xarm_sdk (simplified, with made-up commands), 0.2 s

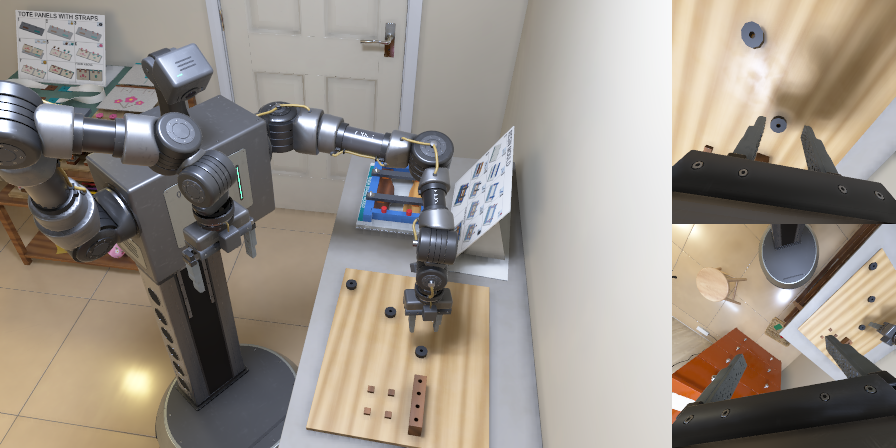R 364 -131 494, 0 0 -100, 0 100 0, 110. L 548 285 96, 0 0 -100, 69 72 0, 50. Base. Camera 1041 -512 1282, -52 52 -67, 71 70 -1
right.set_servo_cartesian([364.2, -130.6, 494.2, 180.0, 0.0, -180.0])
right.set_gripper_position(850)
left.set_servo_cartesian([547.7, 284.8, 95.6, -180.0, -0.1, 136.3])
left.set_gripper_position(386)
base.move(0.0, 0.0, 0.0)

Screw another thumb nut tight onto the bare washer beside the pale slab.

right.set_servo_cartesian([364.1, -130.2, 494.5, 180.0, 0.0, -180.0])
left.set_servo_cartesian([563.2, 264.4, 69.5, -179.9, -0.1, 146.3])
